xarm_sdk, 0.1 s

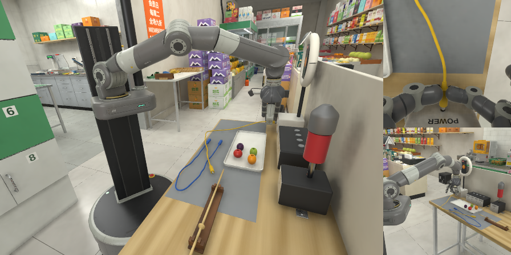R 508 591 836, -3 6 -100, -58 81 7, 3, tips 0 -18 158, 30 93 177, 0 8 161, -30 93 177. Camera 1009 -114 1159, -80 45 -39, 51 86 -6
arm.set_servo_cartesian([508.5, 591.5, 835.8, 176.0, 0.6, -144.2])
arm.set_gripper_position(16)
arm.move_thumb(0.0, -18.0, 158.0)
arm.move_index(30.3, 93.3, 176.8)
arm.move_middle(0.0, 8.1, 160.7)
arm.move_ring(-30.3, 93.3, 176.8)

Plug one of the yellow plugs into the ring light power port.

arm.set_servo_cartesian([512.9, 594.3, 835.6, 176.1, 0.7, -144.3])
arm.set_gripper_position(0)
arm.move_thumb(0.0, -9.3, 152.4)
arm.move_index(30.3, 94.1, 176.1)
arm.move_middle(0.0, -4.9, 152.6)
arm.move_ring(-30.3, 94.1, 176.1)
